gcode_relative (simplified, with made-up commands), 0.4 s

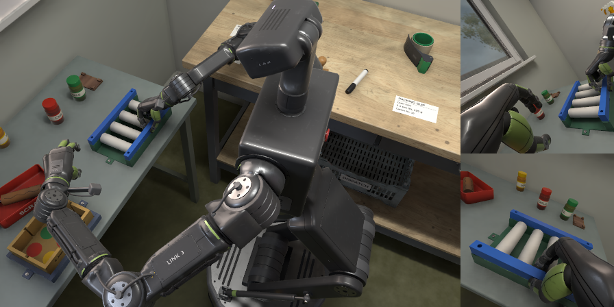R 502 -117 56, 5 33 -94, 99 -11 2, 11, tips 14 33 123, 16 59 126, 4 59 125, -10 43 56, -22 42 51. L 575 147 191, 23 -53 -82, -44 70 -57, 47, tips 15 -16 124, 24 -78 126, 6 -78 125, -10 -40 66, -21 -40 59. Base. Camera -48 629 1147, 19 -55 -81, -95 -32 0

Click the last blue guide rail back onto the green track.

T1 G91 G1 X-0.8 Y0.2 Z-2.7 A0.0 B0.0 C0.0 S0.0
T1 M100 (thumb) -6.6 -37.9 18.6
T1 M100 (index) -3.3 23.7 9.0
T1 M100 (middle) -1.3 20.8 10.4
T2 G91 G1 X-0.9 Y-0.3 Z0.6 A0.0 B0.0 C0.0 S47.5
